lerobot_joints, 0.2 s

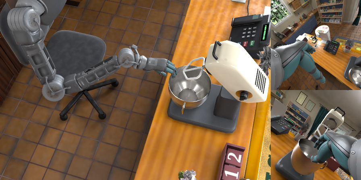R joints 17 28 -29 107 -2 -48 37, 631 -167 235, 51 6 -86, 85 11 51, 34, tips 15 22 124, 21 71 126, 4 72 125, -12 72 122. L joints 138 14 -114 64 -74 98 -80, 602 110 664, 5 -23 -97, -55 -82 17, 96, tips 15 12 123, 21 -106 124, 4 -106 125, -13 -107 122. Torso joints 725. Camera 789 -991 1593, -18 45 -87, 96 27 -6
{"right_j1.pos": 17.4, "right_j2.pos": 28.1, "right_j3.pos": -29.1, "right_j4.pos": 107.3, "right_j5.pos": -2.0, "right_j6.pos": -47.9, "right_j7.pos": 37.2, "right_grip.pos": 36, "right_thumb_x.pos": 14.6, "right_thumb_y.pos": 22.0, "right_thumb_z.pos": 124.2, "right_index_x.pos": 21.0, "right_index_y.pos": 71.0, "right_index_z.pos": 125.6, "right_middle_x.pos": 3.7, "right_middle_y.pos": 71.8, "right_middle_z.pos": 125.4, "right_ring_x.pos": -12.1, "right_ring_y.pos": 71.9, "right_ring_z.pos": 121.8, "left_j1.pos": 137.5, "left_j2.pos": 14.1, "left_j3.pos": -114.2, "left_j4.pos": 64.0, "left_j5.pos": -73.9, "left_j6.pos": 98.1, "left_j7.pos": -80.3, "left_grip.pos": 100, "left_thumb_x.pos": 15.0, "left_thumb_y.pos": 12.0, "left_thumb_z.pos": 123.1, "left_index_x.pos": 21.1, "left_index_y.pos": -105.7, "left_index_z.pos": 124.2, "left_middle_x.pos": 4.0, "left_middle_y.pos": -106.2, "left_middle_z.pos": 125.3, "left_ring_x.pos": -12.6, "left_ring_y.pos": -106.9, "left_ring_z.pos": 121.5, "t1.pos": 725.1}

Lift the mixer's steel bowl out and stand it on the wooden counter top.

{"right_j1.pos": 16.4, "right_j2.pos": 27.3, "right_j3.pos": -29.3, "right_j4.pos": 105.3, "right_j5.pos": -3.5, "right_j6.pos": -45.6, "right_j7.pos": 37.7, "right_grip.pos": 27, "right_thumb_x.pos": 14.6, "right_thumb_y.pos": 25.5, "right_thumb_z.pos": 124.2, "right_index_x.pos": 21.0, "right_index_y.pos": 65.0, "right_index_z.pos": 125.6, "right_middle_x.pos": 4.5, "right_middle_y.pos": 67.6, "right_middle_z.pos": 125.4, "right_ring_x.pos": -12.1, "right_ring_y.pos": 67.7, "right_ring_z.pos": 121.7, "left_j1.pos": 137.5, "left_j2.pos": 14.1, "left_j3.pos": -114.2, "left_j4.pos": 64.0, "left_j5.pos": -73.9, "left_j6.pos": 98.1, "left_j7.pos": -80.3, "left_grip.pos": 100, "left_thumb_x.pos": 15.0, "left_thumb_y.pos": 12.0, "left_thumb_z.pos": 123.1, "left_index_x.pos": 21.1, "left_index_y.pos": -105.7, "left_index_z.pos": 124.2, "left_middle_x.pos": 4.0, "left_middle_y.pos": -106.2, "left_middle_z.pos": 125.3, "left_ring_x.pos": -12.6, "left_ring_y.pos": -106.9, "left_ring_z.pos": 121.5, "t1.pos": 725.0}
